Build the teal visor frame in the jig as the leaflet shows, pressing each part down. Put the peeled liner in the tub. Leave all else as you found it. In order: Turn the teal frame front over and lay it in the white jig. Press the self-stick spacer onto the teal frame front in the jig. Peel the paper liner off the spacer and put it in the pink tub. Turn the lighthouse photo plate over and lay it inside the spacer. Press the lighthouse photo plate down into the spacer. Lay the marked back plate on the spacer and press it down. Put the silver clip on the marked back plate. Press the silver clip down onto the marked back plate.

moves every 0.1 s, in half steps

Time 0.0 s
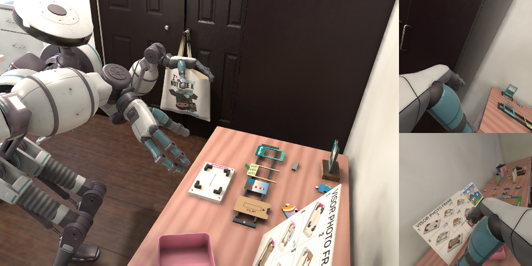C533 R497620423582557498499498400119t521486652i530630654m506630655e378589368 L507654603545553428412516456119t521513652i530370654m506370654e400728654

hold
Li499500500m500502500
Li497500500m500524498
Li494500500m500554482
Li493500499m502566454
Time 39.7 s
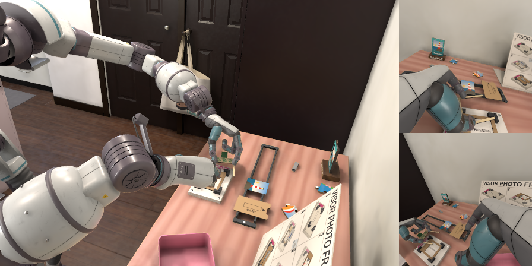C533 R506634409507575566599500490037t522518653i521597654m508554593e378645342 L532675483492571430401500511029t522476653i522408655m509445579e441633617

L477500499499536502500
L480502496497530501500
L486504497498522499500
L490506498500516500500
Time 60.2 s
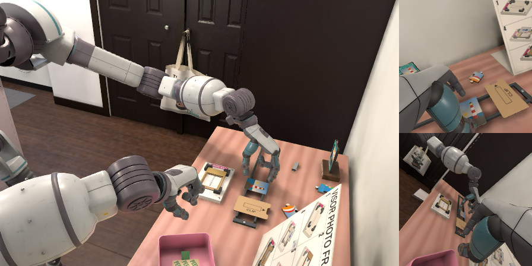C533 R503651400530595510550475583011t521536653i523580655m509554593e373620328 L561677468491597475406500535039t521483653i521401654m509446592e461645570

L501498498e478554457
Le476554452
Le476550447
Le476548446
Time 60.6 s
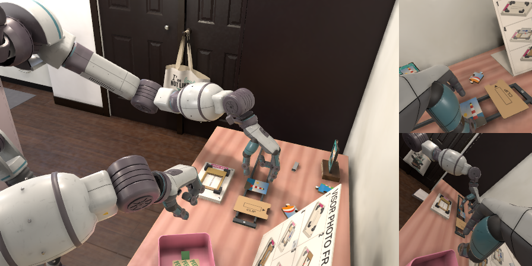C533 R503651400530595510550475583011t521536653i523580655m509554593e373619328 L561677468491597475406500535039t521483653i521401654m509446592e456656560

Le477544444
Le483532457
hold
hold
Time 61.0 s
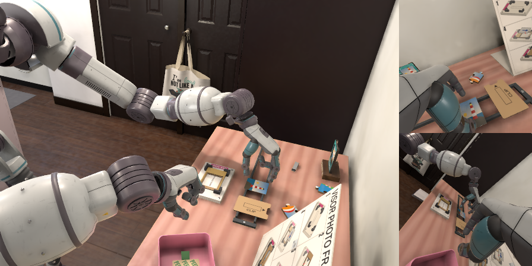C533 R503651400530595510550475583011t521536653i523580655m509554593e373620328 L561677468491597476406501535039t521483653i521401654m509446592e452663552

hold
R500500500502500501500t500499500i500501500 L498508499
R500498500503502503500t500495500i499504500 L499518497
R502496501505506504500t500492501i499508500 L497528497499500502500
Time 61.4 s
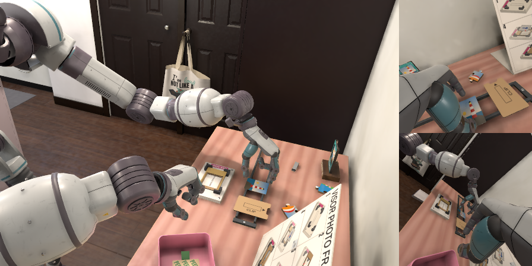C533 R502651400529595511552474582015t521533653i523583655m509554593e373620329 L561680468491597476406501535039t521483653i521401654m509446592e452663552

R503492503508510507500t500490500i499510499 L498532495
R503490503511514511500i499507500 L499530497
R504488506516518513500 L499524497
R506486507520522514500 L498514499
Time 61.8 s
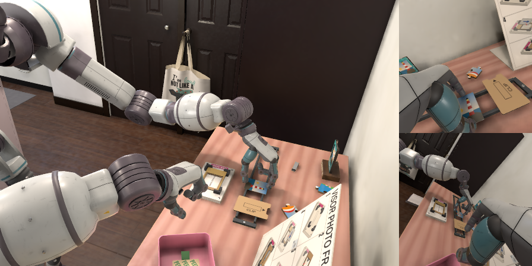C533 R503649401523596518562472573027t521525653i522591655m509554593e373619329 L561685467491596475406500535039t521483653i521401654m509446592e451665552

R504486506519524516500 L498510499
R505486504516522515500
R503490503513516511500
hold
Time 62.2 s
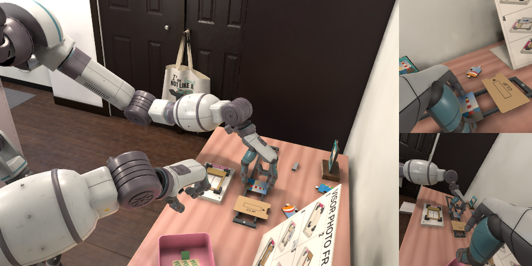C533 R503646403517595525574471560028t521525653i522591655m509554593e374619329 L561685467491596475406500535039t521483653i521400654m509446592e450665552

Li501501500
Lt500501501
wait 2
Lt500499500i500502501
Lt500495499i500505500
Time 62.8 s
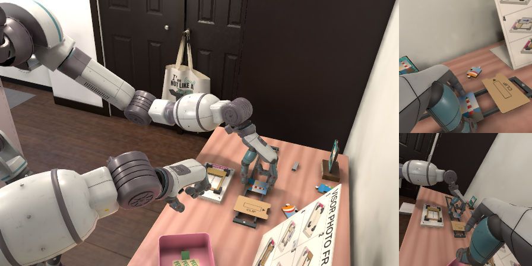C533 R503646403517595525574471560028t521525653i522591655m509554593e374619328 L561685467491596475406500535039t522483654i522401655m509446592e450665552

L500504500t500491499i500508500
Lt500489500i501511500
Lt499498500i500503500
Lt499497499i500503499m500500496
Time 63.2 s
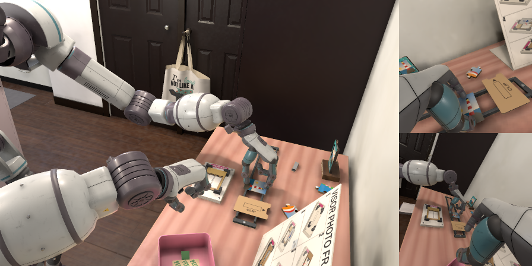C533 R503646403517595525574471560028t521525653i522591655m509554593e373619328 L561685467491596475406500535030t522477653i522408655m509446592e450665552

hold
L500506500m500500496
Lt500497500m500500496
hold
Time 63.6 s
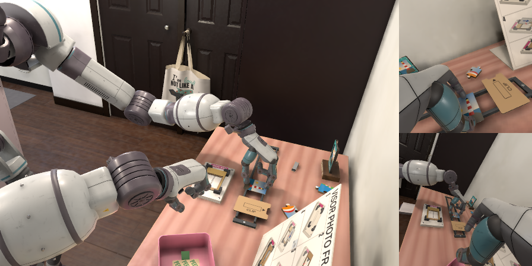C533 R503646403517595525574471560028t521525653i522591655m509554593e374619328 L561685467491596475406500535030t522477653i522408654m509445586e450665552

Lm500500496
hold
Lm500500496
L500504500
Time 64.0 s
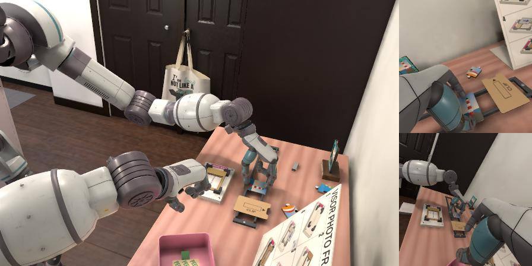C533 R503646403517595525574471560028t521525653i522591655m509554593e374619328 L561685467491596475406500535030t522477653i522407654m509445582e450665552

L500496500
L499484502499500502500
L500470506496500505500
L498462510493500508500
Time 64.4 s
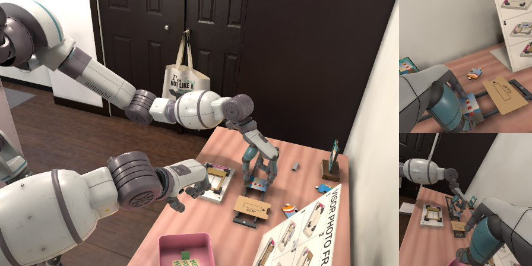C533 R504646403517595525574471560028t521525653i522591655m509554593e374619328 L561681468489596474406499535030t522477653i522407654m509445581e451664552

R500500500 L498460516488498515500
L498460521486496520500
L498464527482494525500
L496470531478494528500
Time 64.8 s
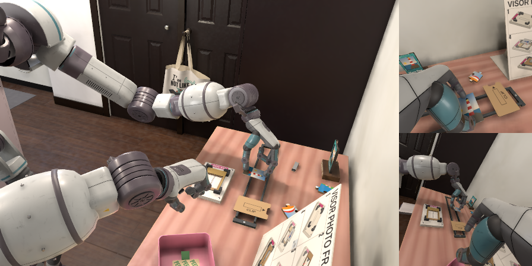C533 R504646403517595525574471560028t521525653i522591655m509554593e374619328 L559673472476589462406489533031t522477653i522407654m509445581e453662553

L495478535475494531500
L493478534475494531500
L493480534475494531500
L494478532475494531500
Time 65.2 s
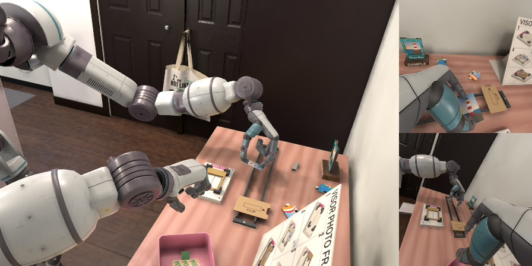C533 R504646403517595525574471560028t521525653i522591655m509554593e374619328 L557668478460574445409475532031t522477653i522407654m509445581e454661554

L493480534477494532500
R501500503 L493480534477494532500
R503498510502502501500 L494480532476494529500
R507494520506502502500e508496501 L492482531476494529500
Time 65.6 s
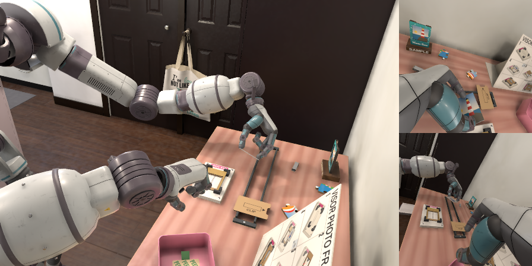C533 R504646404517595526575470559028t521525653i522591655m509554593e374619329 L555663484449553432414462534031t522477653i522407654m509445581e454660555

R512488535508504501500 L492482531475494531500
R517484550513506501500 L492482531475494531500
R522480569516506502500 L492482531475494531500
R529478580518508503500 L489482532477494532500
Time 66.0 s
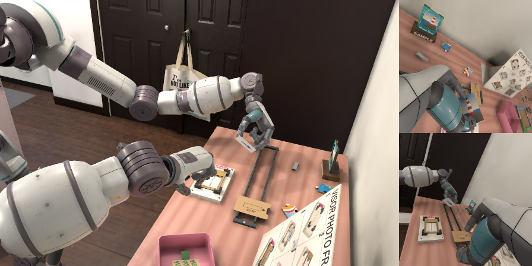C533 R508642416516592535577466553028t521525653i522591655m509554593e379620331 L553658491444527422422450539031t522477653i522407654m509445581e453661555

R531474590520508504500 L490482531475494531500
R532474592523510502500e547512527 L490482531476494529500
R532472594523510502500e549510528 L488482530476496529500
R530470593523510502500e550514531 L488480530475496531500
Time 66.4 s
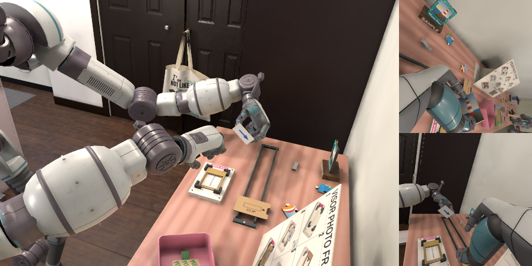C533 R514636436517586548582461542028t521525653i522591655m509554593e389622337 L550652497444501417432442545031t522477653i522407654m509445581e451663556

R530474593523510502500e551520535 L487484527475494531500
R532472594523510502500e549520539 L489482528475494531500
R532472594523508501500e552520542 L489480528475494531500
R532474594523510501500 L486484529475494531500
